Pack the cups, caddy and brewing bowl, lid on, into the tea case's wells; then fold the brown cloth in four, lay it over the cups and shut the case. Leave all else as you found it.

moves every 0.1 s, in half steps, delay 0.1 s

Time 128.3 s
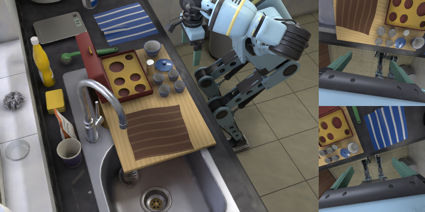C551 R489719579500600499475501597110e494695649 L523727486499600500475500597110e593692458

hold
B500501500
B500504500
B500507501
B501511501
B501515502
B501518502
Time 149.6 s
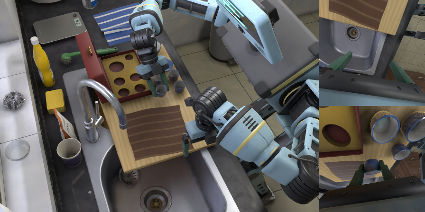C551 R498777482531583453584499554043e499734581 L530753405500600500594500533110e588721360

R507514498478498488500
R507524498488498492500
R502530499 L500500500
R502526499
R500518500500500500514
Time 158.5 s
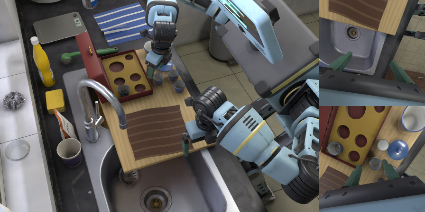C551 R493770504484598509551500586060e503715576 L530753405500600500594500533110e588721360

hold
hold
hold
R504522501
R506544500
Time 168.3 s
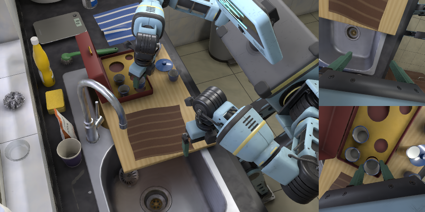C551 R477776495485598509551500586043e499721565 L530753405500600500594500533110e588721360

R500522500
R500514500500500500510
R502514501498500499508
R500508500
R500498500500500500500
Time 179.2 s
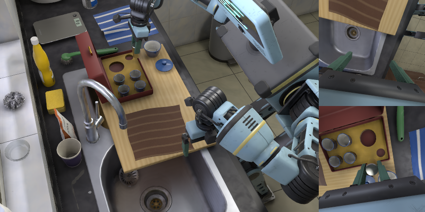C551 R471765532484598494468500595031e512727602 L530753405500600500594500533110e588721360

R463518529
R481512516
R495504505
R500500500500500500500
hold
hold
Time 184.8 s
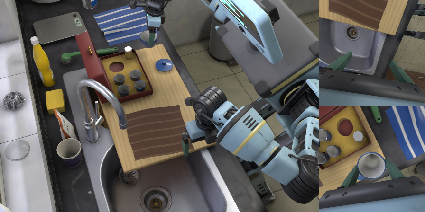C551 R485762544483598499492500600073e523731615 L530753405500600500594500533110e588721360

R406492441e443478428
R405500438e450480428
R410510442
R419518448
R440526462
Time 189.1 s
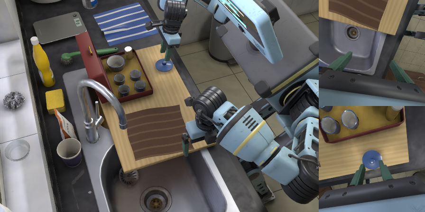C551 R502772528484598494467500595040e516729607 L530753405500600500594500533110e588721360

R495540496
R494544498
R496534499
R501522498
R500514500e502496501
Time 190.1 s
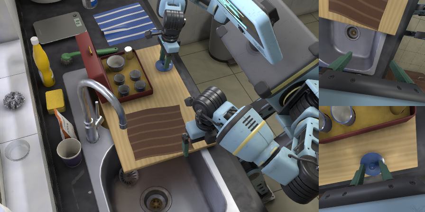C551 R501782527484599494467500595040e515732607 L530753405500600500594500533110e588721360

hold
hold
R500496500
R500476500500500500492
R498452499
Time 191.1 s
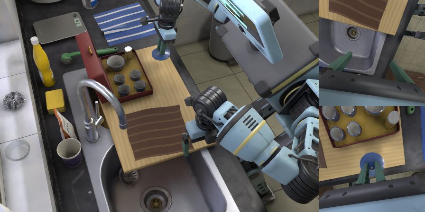C551 R496764527484599494467500595017e515725605 L531753405500600500594500533110e588720360

R400494493e482496474
R400500493
R400500493
R400504493499500502500
R403508492
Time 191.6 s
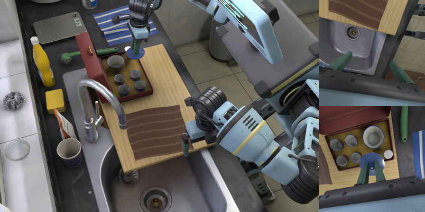C551 R470762525485599495467500595017e509725596 L530753405500600500594500533110e588721360

R423514493
R445516495
R469512498
hold
hold
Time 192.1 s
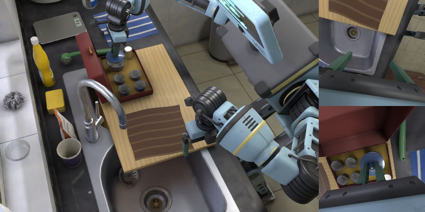C551 R452765524484599495467500595017e504727588 L530753405500600500594500533110e588721360

hold
hold
R499512502 L494524513500504500500
R499524502 L489550530499508502500
R500526500e502506507 L484574543499512502500
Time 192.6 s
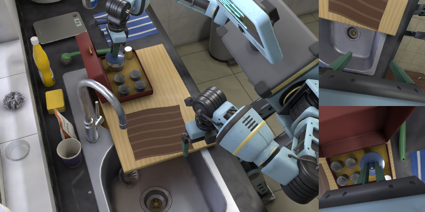C551 R452766524483598495467500595017e504728589 L530755406500600500595500532110e588721360

R500518500e503500505 L481586553499514502460
R500512500 L479584561499512502460
R500508500500500500511 L477574562501508502460e450516523
R500504500 L480552550502506501460
R500498500 L488534536500504500460
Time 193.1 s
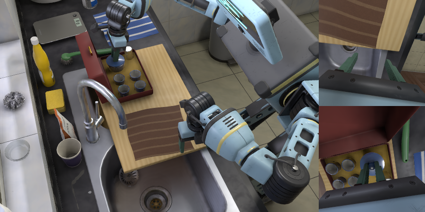C551 R452771524484598495467500595020e504729589 L524776421498600499598502522071e577727364

R503476497 L494518521499500502470
R508456492500502500500 L497510512
R522464481499516498500
R535486472497530497500
R541500464497536497500 L498500499
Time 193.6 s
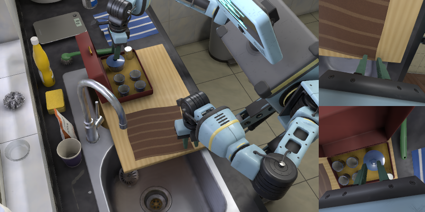C551 R454765522484599495472500596028e504726588 L522781426498600499598502521027e572729367

R544504460499536498500
R547506459499536496500 L500500500
R546506461497536495500
R546506461497536497500e494486476
R544506460497536497500e495484474
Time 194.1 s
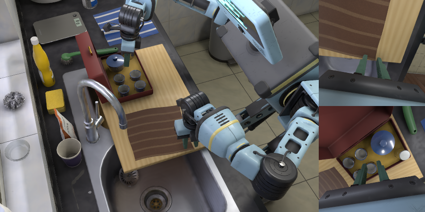C551 R466765512486599498506503600028e502724583 L522781426498600499598503521027e572729367

R547506459497536495500
R546506461497536495500
R544506460497536497500
R544506460497536497500
R544506460497536497500
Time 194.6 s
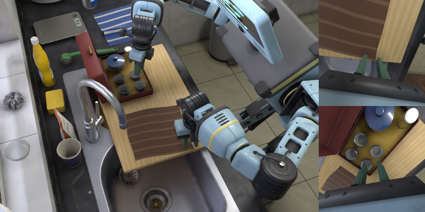C551 R478767501488599500539505592028e501721576 L522781426498600499598502521027e572729367

R547506459497536497500
R547506459497536495500
R546506461497536495500e498486462
R546506461497536497500e500484463
R544506460499536498500e500486463
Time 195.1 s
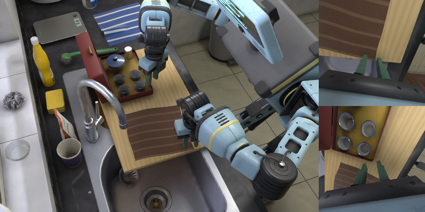C551 R491769490492600501567505574028e500719566 L522781426498600499598503521027e572729367

R544506460497538497500e501488461
R544508460497538497500
R544516462497536497500
R544522462497534495500
R544534462497534495500
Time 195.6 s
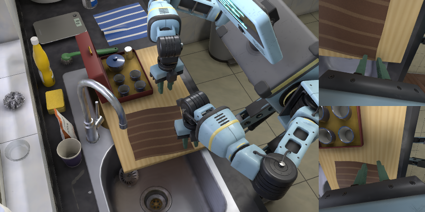C551 R503771479495600501588505546028e500716556 L522781426498600499598503521027e572729367

R542542462497532497500
R533538472498524499500
R522526481498516499500
R511516489499510498500
R505510495
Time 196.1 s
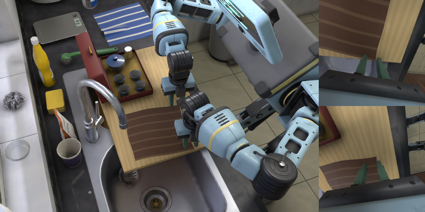C551 R512780471497600500597503523028e499718546 L522781426498600499598503521027e572729367

R501504498500502500500
hold
R500500500
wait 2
L499500502
R501506502 L497506510500502500500
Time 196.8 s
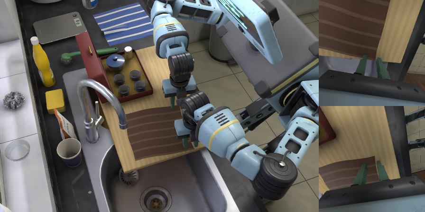C551 R513781470498600500598502520028e499718545 L522781426498600499598503521027e572729367

R500512506500502500500 L496512515500504500500
R498518506 L497518512
R499522502 L498522506
R501524498 L501524502
R501522498 L502524501
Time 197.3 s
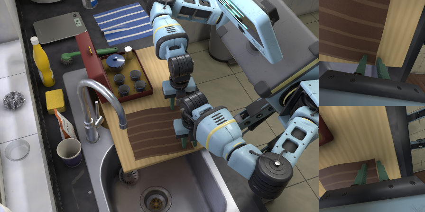C551 R513785471498600500598502520028e498720546 L521784429497600499598503519027e569730368

R498516499 L500520500
R498514499 L500514500
R500510500 L502510501
R498508499500500500495 L500508500501500498495
R494506498 L496508499
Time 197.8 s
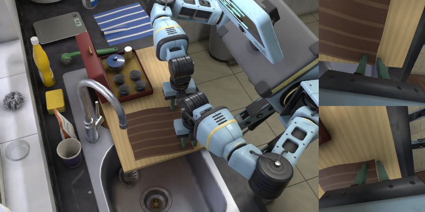C551 R513786471497600500598503519028e498721546 L521784429497600499598503519027e569730368

R490506499501500498495 L492506498501500496495
R488506499 L490506497
R486506498500500500495 L488506497501500498495
R486506498 L487506496
R488506499500500500496 L488506497500500500497
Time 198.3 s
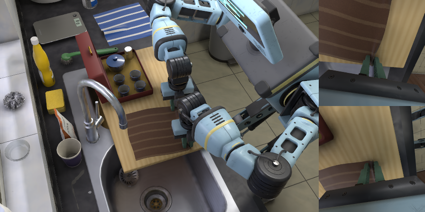C551 R511786471498600499598502520014e498721546 L520784428498600499598502519012e568731369

hold
R494506498500500500497 L496506499500500500497
R496506499
R498506499501500498497
hold
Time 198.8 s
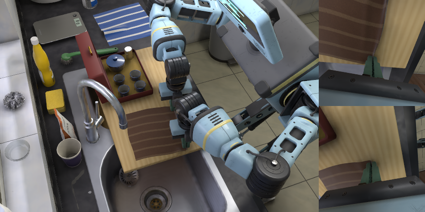C551 R510786470497600499598503520004e498722546 L518784428498600499598502519002e568731369

L498506499502500501497
hold
hold
R488484499499500502500 L487484496499500502500
R474460495500500506500 L472462494499500504500
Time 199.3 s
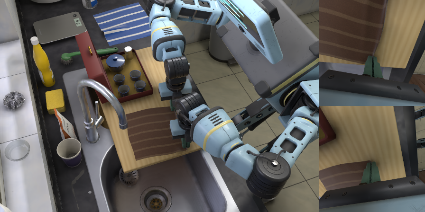C551 R510786470498600499598502520002e498722546 L518784428497600500598503519002e568731369

R455440492500500508500 L453444491498500508500
R437438487497500510500 L435442488497500510500
R421452484497500510500 L417456483497500510500e475476528
R412472482497500510500 L407476482497500510500
R405494482497500510500 L405500482499500510500
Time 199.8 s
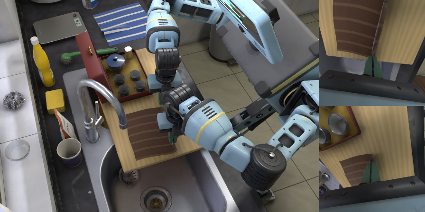C551 R496773468491600498598509519002e500717546 L504772425491600498598509519002e564726374

R407514482499500510500e500510479 L409522483499500512500
R419536484499500510500 L419542484497500512500
R433548486497500512500 L435552486497500510500
R455546490 L455548492498500508500
R475534493498500506500 L474536495498500506500
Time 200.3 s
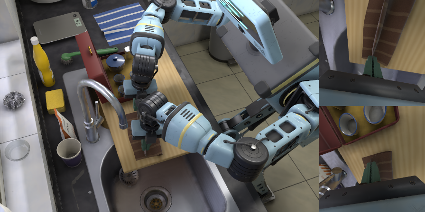C551 R474778463483598497597518519002e499721540 L482778421483598497597517519002e555730381

R488524497 L488524497501500504500e501506498
R494514498499500502522 L494516498501500504522
R496506499499500502500 L498508499499500502500
R498502499
hold
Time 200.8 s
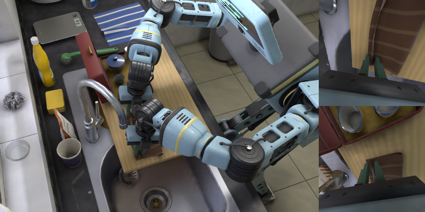C551 R470783462480598496596521519023e498725539 L478783420479598496596522519022e554732381

R498498499 L500508500
R488486497 L490494499
R480470497500498500500 L480478498501498498507
R489448511502492501500 L482460505500492500500
R507434529504484501500 L493452517502482499500
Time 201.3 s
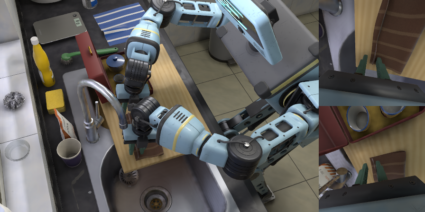C551 R467779462479598496596521520024e498724539 L475780420480598496596520520030e553731384

R520440547506476502500 L501464527502472499500
R527456561506468502500 L502484530502466499500
R526464570508464502500e504474574 L501496534502462499500
R527466568508462502510 L501498534502462499500
R520472562508464502500 L503498534503462497500
